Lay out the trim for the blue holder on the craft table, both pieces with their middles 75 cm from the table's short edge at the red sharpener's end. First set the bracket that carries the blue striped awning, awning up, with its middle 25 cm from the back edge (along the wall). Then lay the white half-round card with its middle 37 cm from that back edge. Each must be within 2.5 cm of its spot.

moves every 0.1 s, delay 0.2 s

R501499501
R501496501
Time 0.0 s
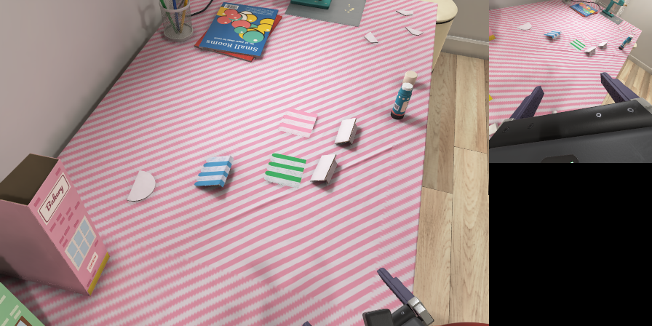C550 R533638308483554583581460543110e572688247

R501490501e500492500
R502484501e500486499
R502484501e500485498
R501490500
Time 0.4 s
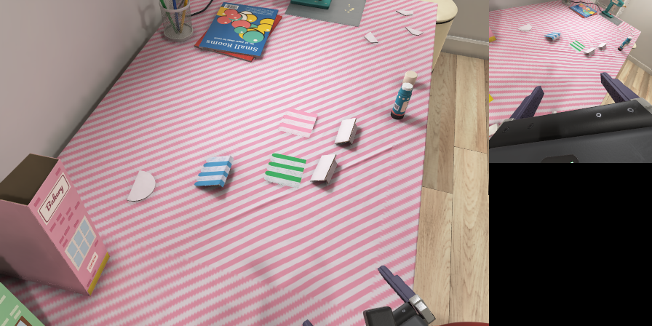C550 R533636308483554583581459543110e572686247

hold
hold
hold
hold
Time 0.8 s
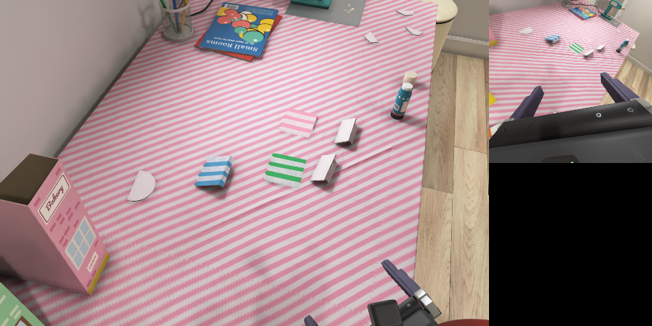C550 R533632308483554583581459543110e572682247

hold
R502497503
R504493507499499501500
R506489512499498502500e506488499
R507486517498497503500e510483498
R508483521498496503500e512479499
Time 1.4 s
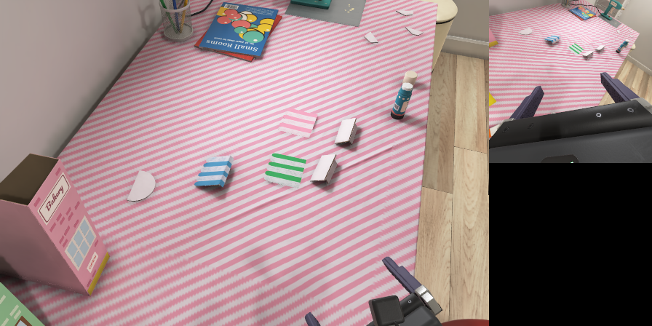C550 R534631310482554582581460544110e573679247

R509481526498495503500e514475501
R511479530498495504500e517472502
R511479535497495504500e520468504
R511481539497494504500e522465506
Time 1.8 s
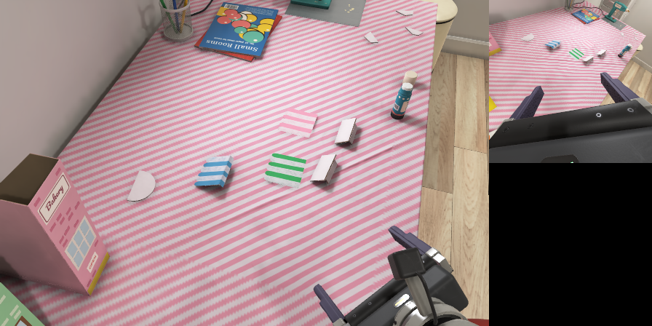C550 R537624319475556579579465550110e578669248

R510483544497493504500e524464509
R508486547497492505500e527463512
R506490549496492505500e529461516
R503495551496491505500e530461520
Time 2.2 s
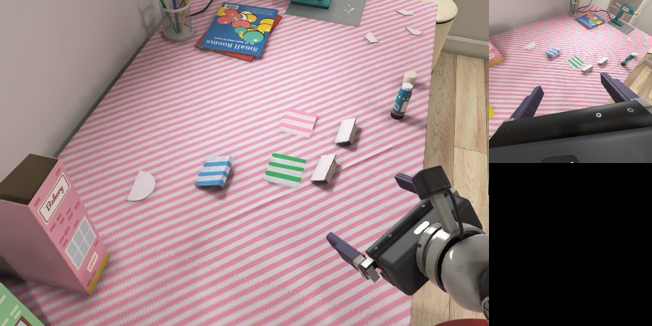C550 R541617333466557575577471557110e585657251

R500500552497491504500e531462523
R496506551497491504500e532463527
R491511548496490504500e532465531
R487516545496489504500e531468536
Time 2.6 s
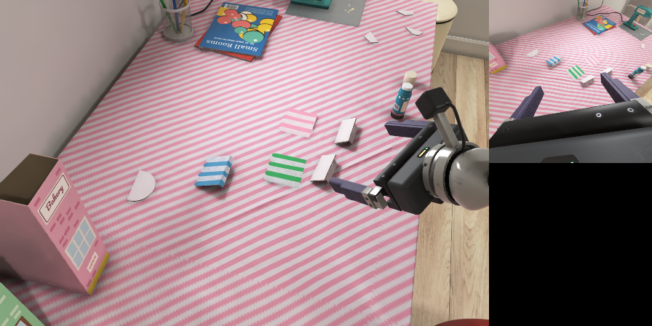C550 R542615354454559566571479568110e597640259

R483520542497489504500e529471539
R479524537497489504500e528474541
R475526531497489504500e526477543
R473528524498489504500e523481544
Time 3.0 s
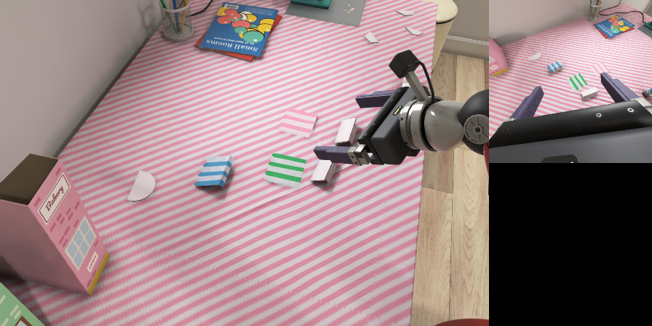C550 R535623375441560554559487580110e613624279

R471529518498489504500e520485544
R471529513498490505500e517488544
R471528508498490505500e514491543
R472526503498490505500e511494542
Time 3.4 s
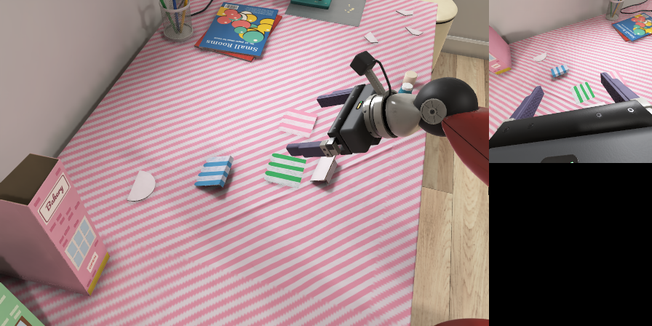C550 R523635384430558541547493588110e621617297

R473523500498491504500
R476521497498492504500
R478518495498493504500
R481515494499494504500
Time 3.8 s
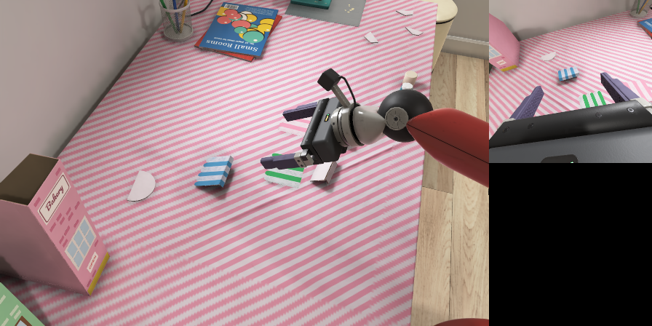C550 R512645385422555530535498594110e625615314

R484512494499495504500
R488509494499496503500
R491507495499497502500
R494504497
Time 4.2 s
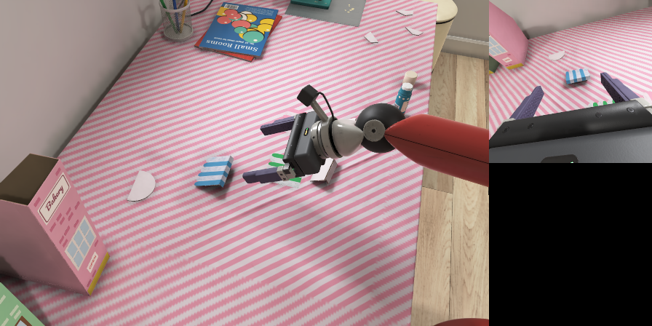C550 R504651383417551523528501596110e626616322

R498502498500499501500
hold
hold
hold
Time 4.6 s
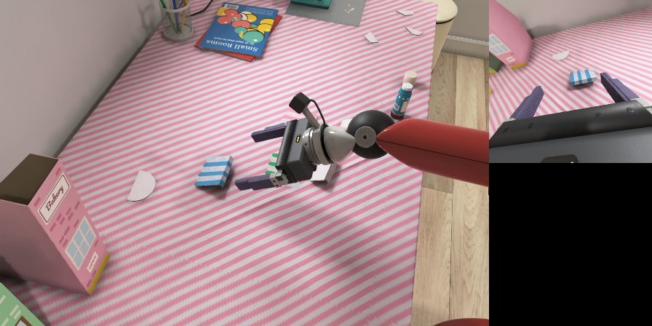C550 R501654381416550520525502597110e626616326

hold
R501499500
hold
R502498500
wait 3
R495501505500500499486
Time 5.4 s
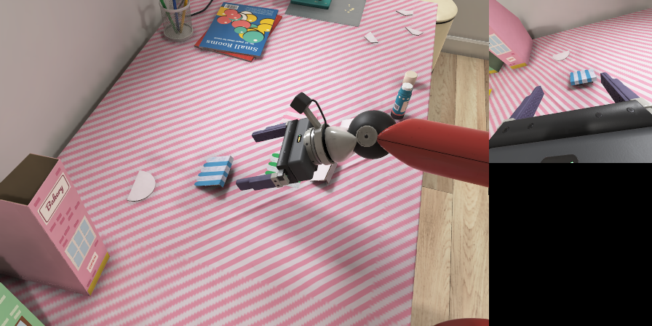C550 R502653381416550520525502597110e626616326

R489504511500501498500
R485511515500501497500
R484515515500501496500
R486516512500501496500
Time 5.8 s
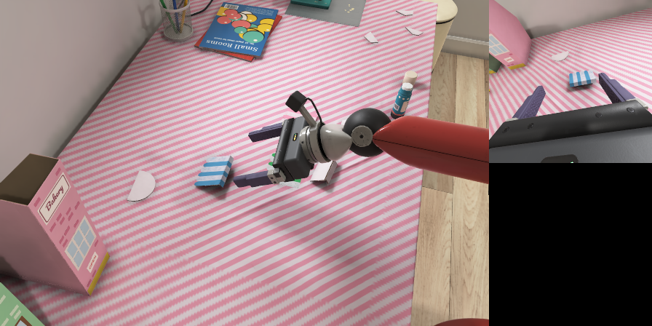C550 R498655384417552521526502597096e624618333

R489515508501501497500
R495509504501501499500
hold
R501499500
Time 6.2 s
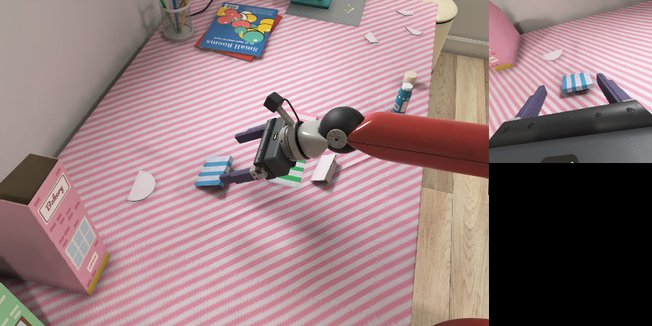C550 R493661388420555522526500596096e619620338

hold
R500500501500500500493
R495503505
R489507509e486505508
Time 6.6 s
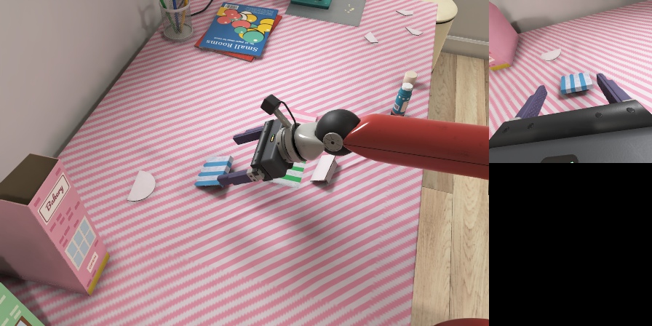C550 R493662389420555523527500596096e618620339

R486515509e483506508
R487519506e484506507
R491520504e488506507
R494518502e491504505
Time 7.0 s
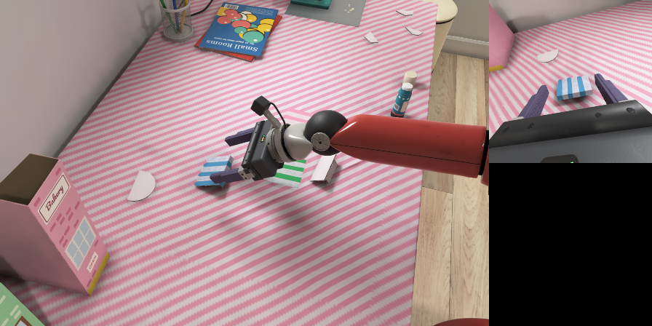C550 R487668392420556522527500596089e613622342

R497514500e493503503
R499511501e495502502
R500505500e497501501
Re498500501
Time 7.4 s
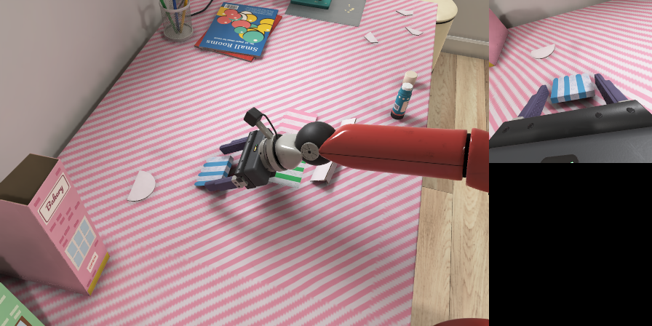C550 R485674393420556522527500596089e610623343

hold
R501499500500500500491
hold
hold
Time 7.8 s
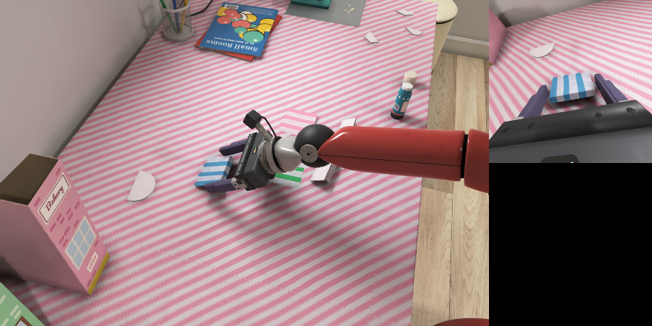C550 R485675393420556523527500596088e610624344

hold
R501498500
R501492500
R501486500
R501481499
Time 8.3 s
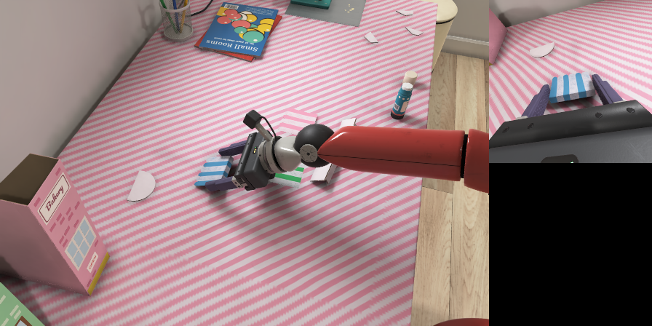C550 R485674393420556522527500596080e610623343

R500481499
R500488500
R501495501
hold
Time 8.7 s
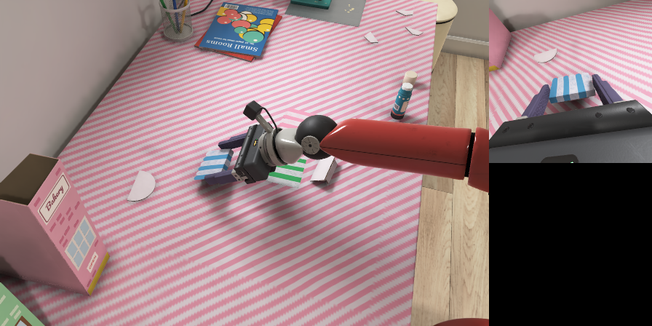C550 R485668393420556522527500596080e610623342

hold
R496496507
R490493516
R483491527500501500500
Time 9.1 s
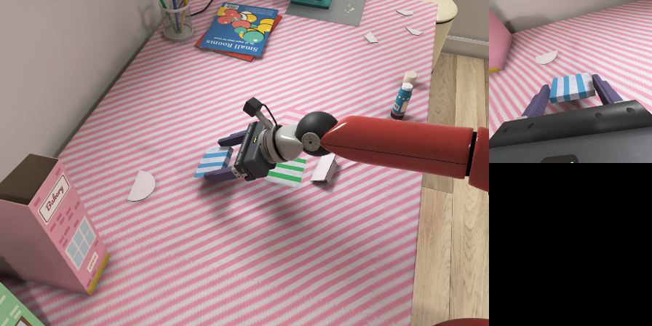C550 R485667393420556523527500596080e610623342

R479492534500502500500
R476495538500503501500
R476500539500503501500
R480507534
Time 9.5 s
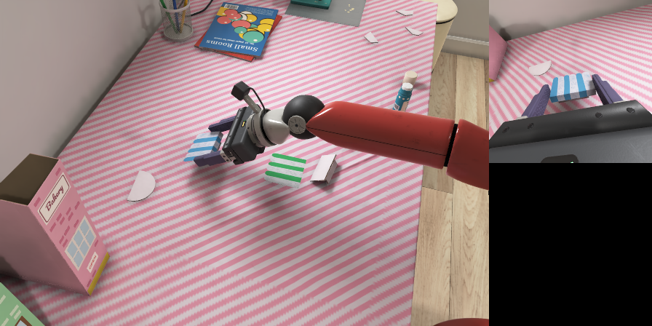C550 R479664403421556523528500596080e603628348

R484513527500502500500
R489517518
R493518511
R497515506
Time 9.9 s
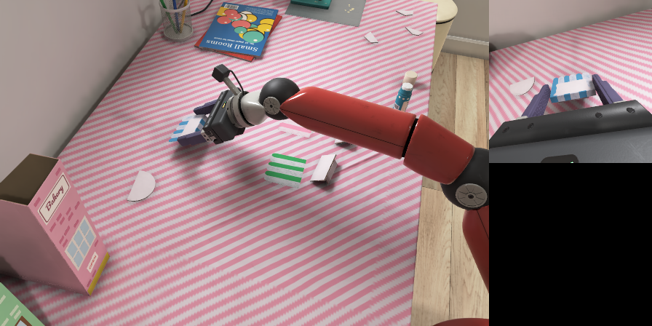C550 R469668418421556526532500595080e590639358

R499511503
R500505501
R501502501500500500516
R500499500
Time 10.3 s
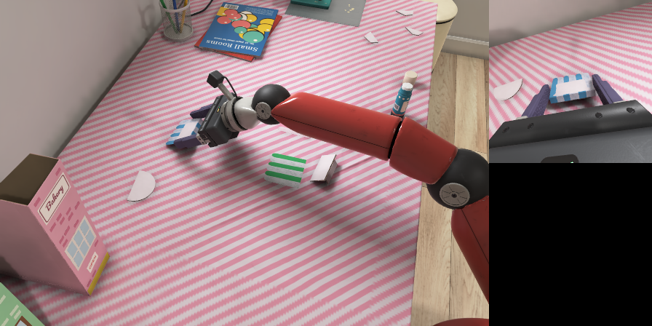C550 R468674420421556526532500595080e589641360

hold
hold
hold
hold
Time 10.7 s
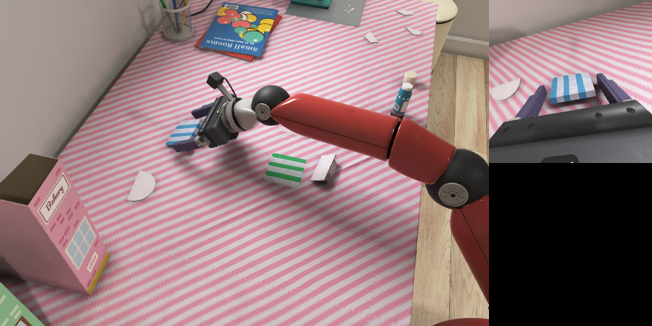C550 R467675421421556526532500595096e589641360

R504488498
R506476497
R505463490501499501500
R499460482500498500500e499497493
R488469468500496500500
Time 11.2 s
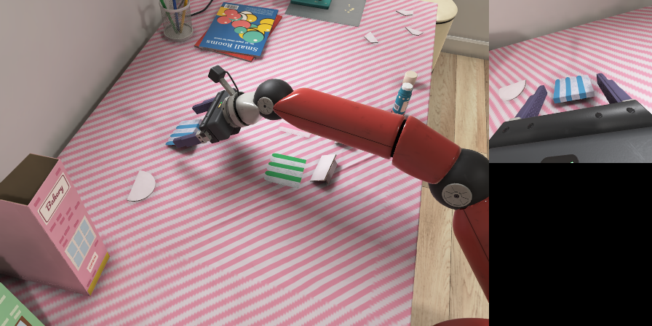C550 R469669420421556526532500595096e589640359

R478484458500495500500
R472497452500494500500
R471502453500494500500
R474508457500495501500
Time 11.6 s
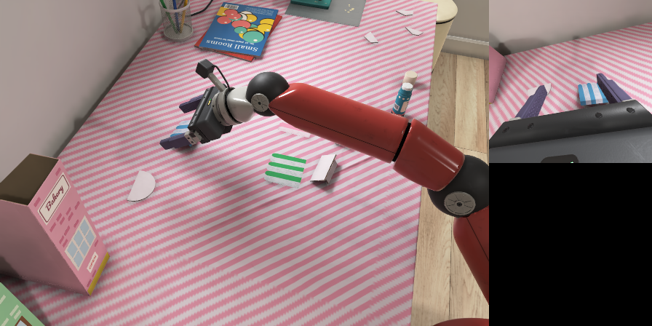C550 R463658406420556522526500597096e587639354

R477514462500496501500
R483517470500497500500
R488516478500498500500e489503489
R494509489e493502492
